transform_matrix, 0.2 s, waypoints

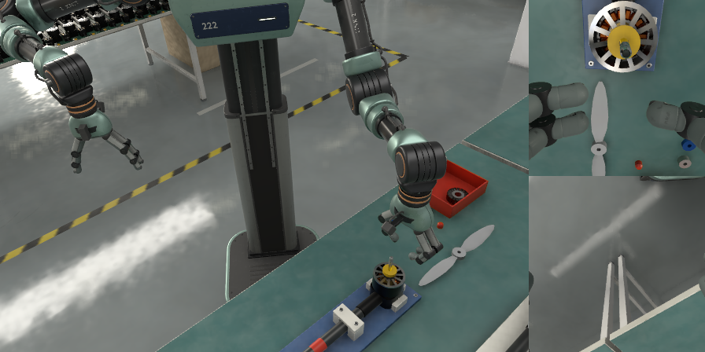R 322 -353 293, 0 0 -100, 0 100 0, 126, tips 0 -75 146, 12 74 147, -12 74 147. L 545 303 154, 0 1 -100, -83 -56 0, 39, tips 0 29 129, 12 -27 131, -12 -27 131. Base. Camera 1121 46 868, -77 -3 -64, 4 99 -10
right matrix: -1.000 0.000 -0.003 0.322 0.000 1.000 0.002 -0.353 0.003 0.002 -1.000 0.293; gripper: 0.126; thumb: 0.000 -0.075 0.146; index: 0.012 0.074 0.147; middle: -0.012 0.074 0.147
left matrix: 0.559 -0.829 -0.001 0.545 -0.829 -0.559 0.007 0.303 -0.007 -0.003 -1.000 0.154; gripper: 0.039; thumb: 0.000 0.029 0.129; index: 0.012 -0.027 0.131; middle: -0.012 -0.027 0.131
base: 0.000 0.000 0.000

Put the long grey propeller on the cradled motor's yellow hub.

right matrix: -1.000 0.000 -0.001 0.322 0.000 1.000 0.001 -0.352 0.001 0.001 -1.000 0.294
left matrix: 0.559 -0.829 -0.001 0.524 -0.829 -0.559 0.006 0.349 -0.006 -0.002 -1.000 0.138; index: 0.012 -0.028 0.130
base: 0.000 0.000 -0.001
